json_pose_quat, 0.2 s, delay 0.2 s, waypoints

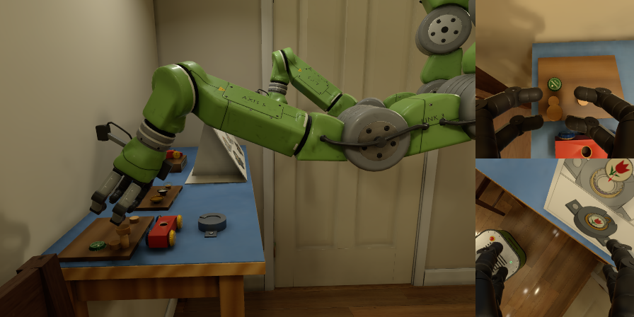R 548 -202 119, 19 23 -95, 80 -60 2, 126, tips 18 -74 147, 18 74 147, -18 74 147, -18 -74 147. L 714 343 76, 53 12 -84, 22 -98 0, 35, tips 18 29 134, 18 -21 128, -18 -21 128, -18 21 128. Base. Camera 350 776 288, 28 -93 -23, -96 -28 -3
{"right": {"position": [0.548, -0.202, 0.119], "rotation": [0.059, -0.883, -0.445, -0.140], "gripper": 0.126, "thumb": [0.018, -0.074, 0.147], "index": [0.018, 0.074, 0.147], "middle": [-0.018, 0.074, 0.147], "ring": [-0.018, -0.074, 0.147]}, "left": {"position": [0.714, 0.343, 0.076], "rotation": [0.032, -0.953, -0.107, -0.283], "gripper": 0.035, "thumb": [0.018, 0.029, 0.134], "index": [0.018, -0.021, 0.128], "middle": [-0.018, -0.021, 0.128], "ring": [-0.018, 0.021, 0.128]}, "base": [0.000, 0.000, 0.000]}

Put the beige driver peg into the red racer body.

{"right": {"rotation": [0.058, -0.883, -0.444, -0.139]}, "left": {"position": [0.719, 0.344, 0.066], "rotation": [0.029, -0.953, -0.108, -0.282], "gripper": 0.039, "thumb": [0.018, 0.028, 0.131], "index": [0.018, -0.026, 0.131], "middle": [-0.018, -0.027, 0.131], "ring": [-0.018, 0.027, 0.131]}}
